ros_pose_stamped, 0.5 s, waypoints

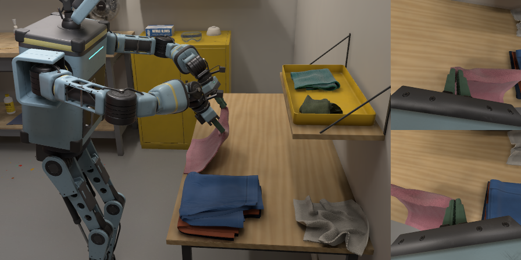R 609 -101 994, 52 23 -82, 41 -91 0, 3. L 605 141 994, 56 -10 -82, -17 -99 0, 6. Base. Camera 702 -1551 1717, -12 89 -45, 99 11 -4
right_pose: {position: {x: 0.6086, y: -0.1007, z: 0.9942}, orientation: {x: -0.933, y: -0.199, z: -0.293, w: 0.061}}
right_gripper: {position: 0.0026}
left_pose: {position: {x: 0.6045, y: 0.1412, z: 0.9935}, orientation: {x: 0.951, y: -0.083, z: 0.296, w: 0.025}}
left_gripper: {position: 0.0058}
base: {forward: 0.0000, left: 0.0000, turn_left: 0.000}

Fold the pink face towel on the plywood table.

right_pose: {position: {x: 0.6867, y: -0.1015, z: 0.9454}, orientation: {x: -0.921, y: -0.197, z: -0.330, w: 0.069}}
right_gripper: {position: 0.0000}
left_pose: {position: {x: 0.6827, y: 0.1413, z: 0.9444}, orientation: {x: 0.938, y: -0.081, z: 0.337, w: 0.029}}
left_gripper: {position: 0.0074}
base: {forward: 0.0002, left: -0.0001, turn_left: 0.000}
